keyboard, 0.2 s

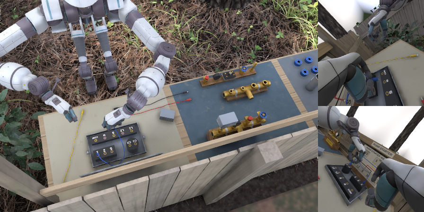R -384 1509 657, 34 88 -34, 64 -48 -60, 12, tips 24 35 133, 26 81 135, 9 55 93. L -165 1538 631, -12 98 -15, 87 17 46, 0, tips 24 -44 133, 27 -69 136, 9 -56 79. Base. Camera 1701, 6 89 45, 100 -6 0

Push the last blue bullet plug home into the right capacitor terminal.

L> d30 r9 s25 k9 e8 l2 thumb 0 -2 -1 index 0 2 -2 middle 0 0 -1
